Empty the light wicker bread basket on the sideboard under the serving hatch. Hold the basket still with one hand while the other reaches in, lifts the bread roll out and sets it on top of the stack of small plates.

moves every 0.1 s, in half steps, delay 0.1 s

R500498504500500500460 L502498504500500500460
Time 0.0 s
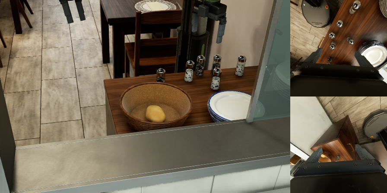C534 R438638582527590466522528593110e459619657 L560638558500600500564500423110e630562563

R504500500498498501460 L502498499497504499460
R508500494492492502460 L501496493496510497460
R514502484488486502500 L498496483494518497500
R519504476484482504460 L496498475493526495460
R524506472480478504460 L496500471490532494470
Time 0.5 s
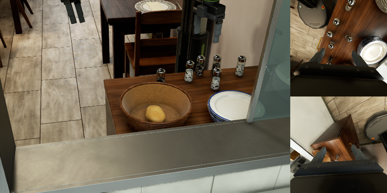C534 R440638580528588462515535593077e460620657 L559638554502600497556496417083e630568563

R526506468478476505469 L495500469489534492500
R526506468476474506500 L493498470489534492500
R527504470476474506500 L492498468488534495500
R527504470478476505500 L494498467487534493500
R527504470478476505500 L494498467487534493500
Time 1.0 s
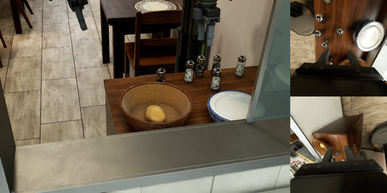C534 R447640570535581452492554584039e464621656 L557638545505599486526485405060e627584563

R527504470478476505500 L492498468489534492500
R527504470478476505500 L491498466489532492500
R526504468476474506500 L491498466488534495500
R525504471476474506500 L492498468488534495500
R526504473478476505500 L492498468489534492500
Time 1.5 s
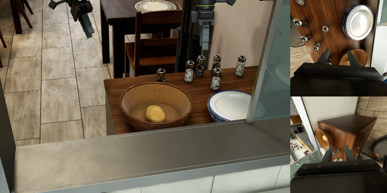C534 R454642560543571445470569566039e466619654 L555639534505596474493474404060e623592563

R525504475480480504500 L490498469489534492500
R519502481484484504500 L489498467487534493500
R514502488490488503500 L489496467488534495500
R509500495494492501500 L490496469488534495500
L492498468487534493500
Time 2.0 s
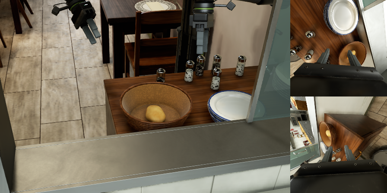C534 R460644554550565443459576549039e466616651 L552638525501593463462467414060e621596564

L490498469489534492500
L490496469489534492500
L488496468488534495500
L490498469488534495500
L490498469489534492500
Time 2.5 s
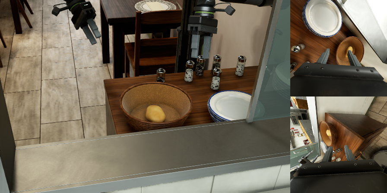C534 R460644554551564442458577549039e466616651 L549639515494589455434462435060e621596564

L490498469489534492500
L487496471488532495500
L491496473488530495500
L493496479491524496500
L495498487494518497500
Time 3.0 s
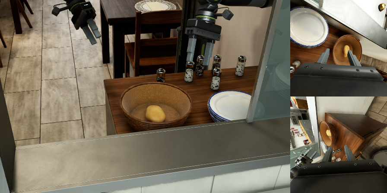C534 R460644554551564442458577549039e466616651 L546639506485585449416462462060e621596564

L497498495496510497500
hold
L499496503
hold
hold
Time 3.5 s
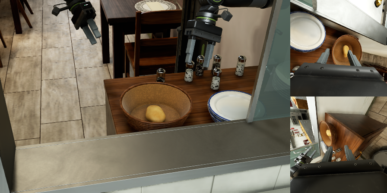C534 R460644554551564442458577549039e466616651 L545639504483584449413463468060e621596564

hold
L503498505
R502494508 L504496507
hold
L501496506
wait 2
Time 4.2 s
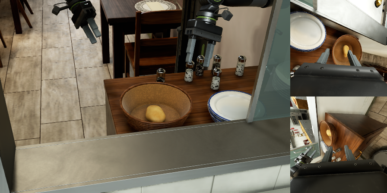C534 R460643554551564442458577549039e466617651 L545638505483584449413463468060e622595564

hold
R502506504e498502496 L502506504e497512499
R502522504e498518496 L502522504e497528499
R502538504e496532497 L499536503e496546500
R500548504e496538497 L499546503e494556501
R500550504e496538497 L499550503e495558503
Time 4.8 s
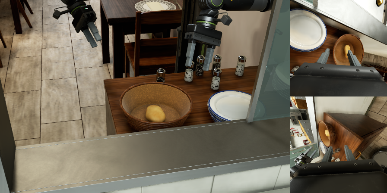C534 R460648554551564442458577549039e466621651 L546643505483584449413463468060e621601564

R500546504e496538497 L502546504e495552503
R500534504e498536496 L502534504e496542497
R500518504e497528495 L500516504e499524494
Re497508495 L500502504
hold
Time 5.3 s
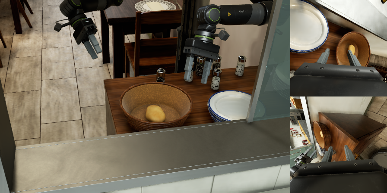C534 R460659554551564442458577549039e466633651 L545655505483584449413463468060e622612564

hold
hold
hold
R502498504 L496514502
L491532500
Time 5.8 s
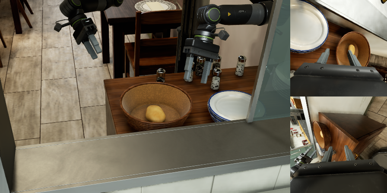C534 R460659554551564442458577549039e466633651 L545654505483584449413463468060e622612564

L485550501
L482558500
L483552498
L485542497
L490530498
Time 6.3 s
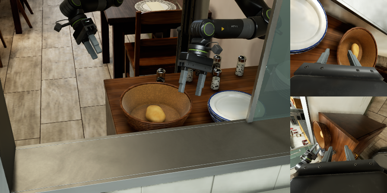C534 R460659554551564442458577549039e466633651 L541668504483584449413463468060e614628569

L493520499500500500461
L496510500
L498506501
hold
hold
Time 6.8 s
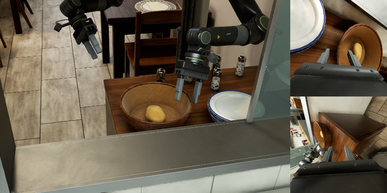C534 R460659554551564442458577549039e466633651 L539673503483584449413463468060e610634571

hold
hold
hold
hold
hold
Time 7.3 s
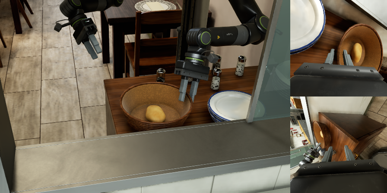C534 R460659554551564442458577549039e466633651 L539674503483584449413463468022e610634571

L498498505498500501497
L495498507
L497498506500500500497
L497498504500502500500
L489498506500508500497
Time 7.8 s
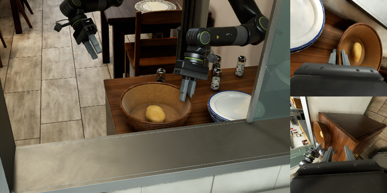C534 R460659554551564442458577549039e466633651 L539674503483584448413462468015e609635571

L478498509500514500500
L467496515500520500497
L461496516500524500500
L457496518498528501500
L458496520499528503496
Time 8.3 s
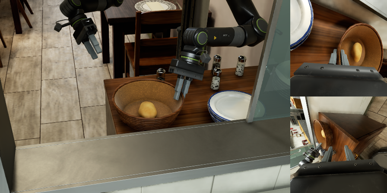C534 R460659554551564442458577549039e466633651 L532674505476584452409463481012e606637571

L460496523501526502508
L460496523498526501500
L459496526499528503500
L460496528499528503500
L459496530499526503500
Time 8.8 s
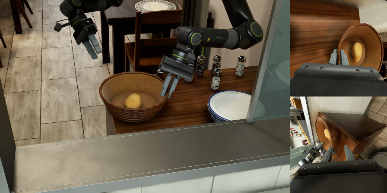C534 R460659554551564442458577549039e466633651 L521674510464584460407463505012e601640572

L462496531501524502500
L475496525501520502500
L483496516499514503539
L490496512499508503500
L496498509
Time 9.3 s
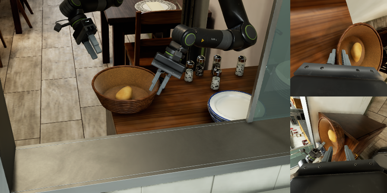C534 R460659554551564442458577549039e466633651 L512673516456584468411463524026e597643573

hold
hold
L499498503
hold
hold
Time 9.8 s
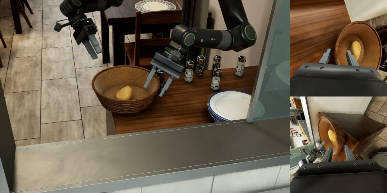C534 R460659554551564442458577549039e466633651 L511673517455584469411462526051e596643573

hold
R511510494497500499500 L508480503
R521524484494500497500 L516462501
R532536474492500493500 L523446501
R536542470491500491497 L520440503499500498500
R533538469493500495500 L486456507495500487500
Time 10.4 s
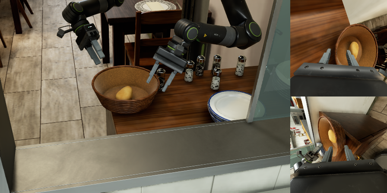C534 R464665550553560440461580546039e467632650 L514666517455584469411462525051e601638569

R525530475 L446480513491498478537
R518522482500500500496 L417500519488498473500
R514514488 L410510522487498471500
R512504496498500501497 L414512525487498471500
L426510523489498474500
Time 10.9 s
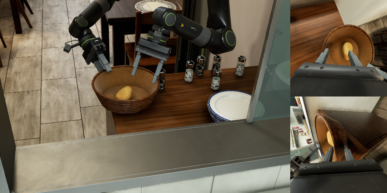C534 R470673543555557439463582543035e466623643 L500662519473588461405482527072e572648572

R505496506500500500497 L510500497500500500500
hold
R501496506502500499497
hold
R500496509500500500497
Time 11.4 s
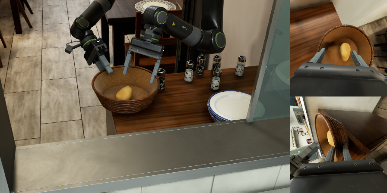C534 R472673542555557439463582543026e467622643 L498662519475588460405485527088e568649573

hold
R504496507500500500497
hold
R501498506500500500497
hold
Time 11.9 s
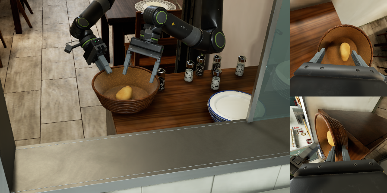C534 R471673542555557439463582543020e467622643 L498662520475588460405485527088e568649573

L495488496499498498500
R502496508498500501496 L490476485500496496500
R502496508498500501509 L480472483504494491500
L469478489507492487500
L463498506506490486500
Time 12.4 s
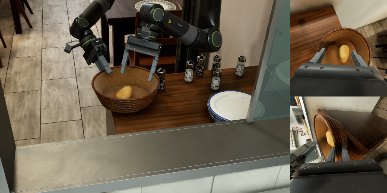C534 R471673542554558439462582544019e466622643 L496658517479589460404488524088e562646570

L465524528505490484500
L471534535504492486500
L478528532503494492500
L488516520502496495500
hold
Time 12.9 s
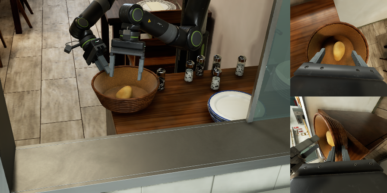C534 R471673542555557439462582543019e467622643 L487664521493593464401499516088e545647576

hold
L502498504
hold
L499502503
L500514500500498500500
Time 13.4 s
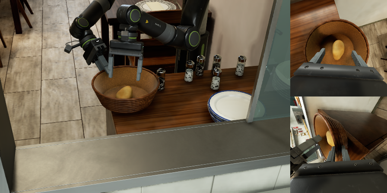C534 R471673542554558439462582544019e467622643 L486664522495593464401500515088e544648577

L501530497500496500500
L501546497498496501500
L500554496498496501500
L500550496
L501542497500498500460
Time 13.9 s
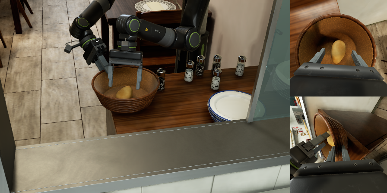C534 R471673542554558439462582543019e467622643 L486674521495593464401500512088e545650580

L500534500500500500460
L500524500498500501460
L501512502
L500502504500500500464
hold
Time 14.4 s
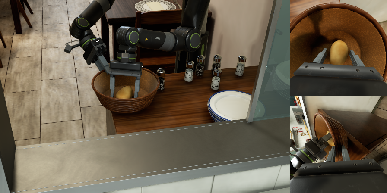C534 R471673542554558439462582543019e467622643 L486683520495593463401500512068e546652582

L499496503
L501496502500500500497
hold
hold
hold
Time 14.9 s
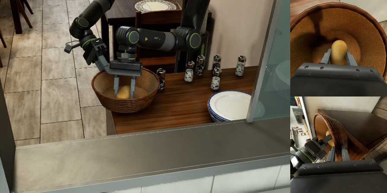C534 R471673542554558439462582543019e467622643 L486683520496593464401500512045e546651582

hold
L499498503
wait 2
L499494503
L500478500
L501458497
L503436494
L505424488500496500500
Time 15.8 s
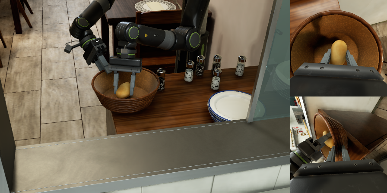C534 R471673542554558439462582543019e467622643 L486677519496593464401500512045e545650580

L511420478499492498500
L515426469499488498500
L516444471500488500500
L514464479500492500500
L508482489
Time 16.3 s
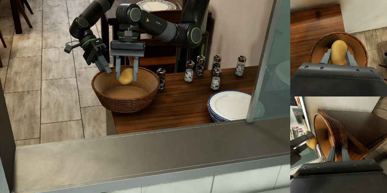C534 R471673542554558439462582543019e467622643 L490659512499593464400500503045e544642569

hold
hold
hold
hold
L522498500498496501500
L547498495498492501500
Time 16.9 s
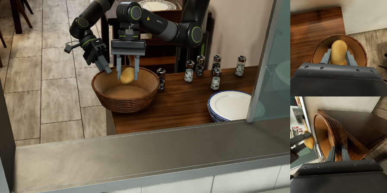C534 R471673542555558439462582543019e467622643 L490658511499593463400500502045e544640568

L574498490498488501500
L592498486497484499500
L604500484497482499500
L607500484497482499500
L607498484497482499500
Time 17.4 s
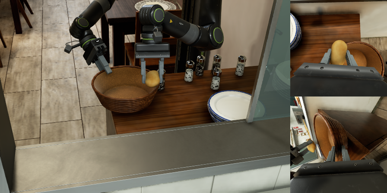C534 R471673542554558439462582543019e467622643 L514658506505592461401500489045e564641564

L606498483497482499500
L606498483497482499500
L607498484497482499500
L607498484497482499500
L609500483499482498500
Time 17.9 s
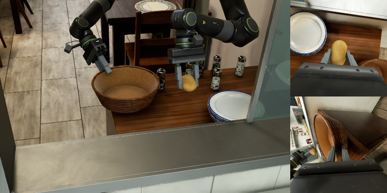C534 R471673542554558439462582543019e467622643 L543659501512591460404500472045e593632560

L607498484499482498500
L607498484497482499500
L607500484497482499500
L601506485497482499500
L577524491497486499500
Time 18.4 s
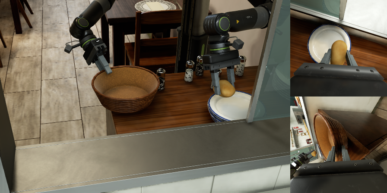C534 R471673542554558439462582543019e466622643 L572660496519590462410501456045e619611561

L549544495497492499500
L522544500
L506532503500500500540
L500518504500500500540
L499508503500500500540
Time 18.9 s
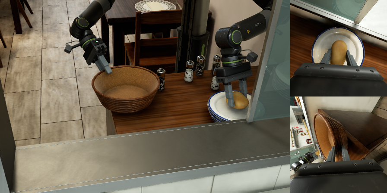C534 R471673542555558439462582543019e466622643 L582670495522590462413500451045e624611565

L500502504500500500540
L500498504500500500540
L502496504500500500534
hold
hold
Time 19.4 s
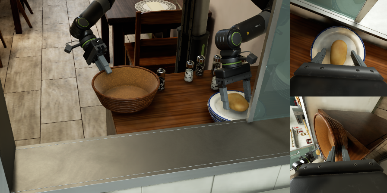C534 R471673542554558439462582543019e466622643 L582670495522590462413500451088e623612565

L499498503
hold
hold
hold
R502496508500500500529 L499478507497500499500
L498454510496500497500
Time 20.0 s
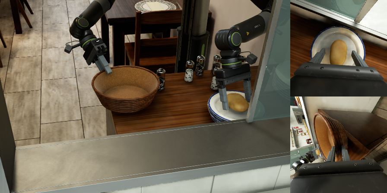C534 R471673542554558439462582543019e466622643 L581670495522590462413500451088e623612565

L495432512495500498500
L488424515496502500500
L461438525497510506500
R500494509 L434464534501520515472
R493486517 L420488537504526520500
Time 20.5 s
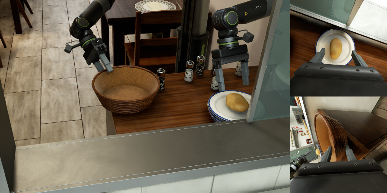C534 R471673543554558439462582544048e466622643 L575654499517589458410496456088e627597562

R484476529 L414502538506526524500
R474466541 L410506540506526524500
R467458549499500498540 L410506540506528524500
R461454554499500498540 L410508540506528524500
R460454553500500500540 L410506540506528524500
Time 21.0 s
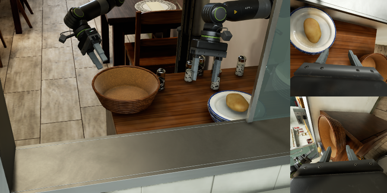C534 R464665551554557439463582544048e467632650 L551655508487592462405478479060e624603562

R470462541500500500540 L410506540506528524500
R481474528498498501540 L413506541506528524500
R490486516498498501527 L415508540506526524500
L419512536505524522500
L436526525503516514500
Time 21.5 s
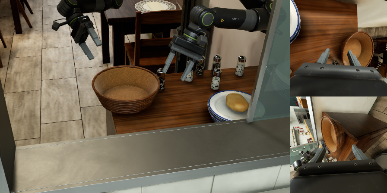C534 R457658559554558439462582543088e465637655 L526658519459587474409458501060e616619564

L457540513501506506500
L470548507
L475546504
L481536503
L486526503500500500462
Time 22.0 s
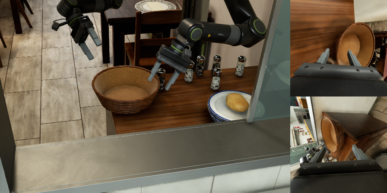C534 R457658559554557439462582543089e465637655 L515670521453586477412453505060e604637569

L492516502
L495506503
L499502503
hold
hold
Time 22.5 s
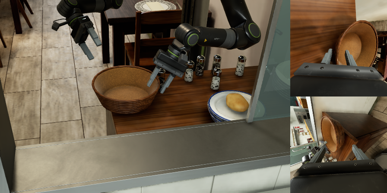C534 R457658559554557439462582543089e465637655 L513673521453586477412453505035e600641572

hold
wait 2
L502496499498500501497
L504496498498500501496
hold
L503498501
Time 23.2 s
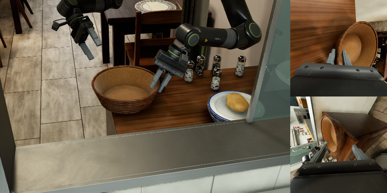C534 R457658559554557439462582543089e465637655 L514673520453585477412453506022e600640572

L507498496500494500497
L515498490500486500500
L524498485500480500500
L529498482500476500500
L531498481500472500500
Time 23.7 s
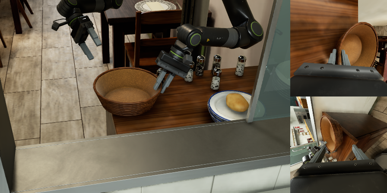C534 R457658559554557439462582543089e465637655 L517673517456585473412453498016e602639571

L532498483500472500500
L533498485500472500500
L533498485500474500500
L534498487500474500500
L536498488500472500500
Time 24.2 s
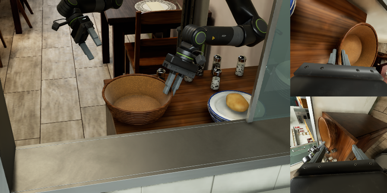C534 R457658559554557439462582543089e465637655 L526673512464585462415453475016e607637572

L536498488500472500500
L533498489501474502500
L524498494501480502500
L515498499500486500534
L509498500
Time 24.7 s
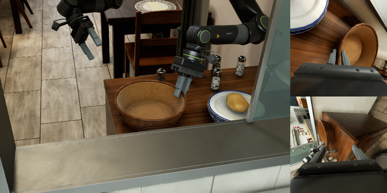C534 R458658559554557439462582543089e465637655 L534673509474585455424453455016e611634572

L507498501500498500500
hold
hold
hold
hold
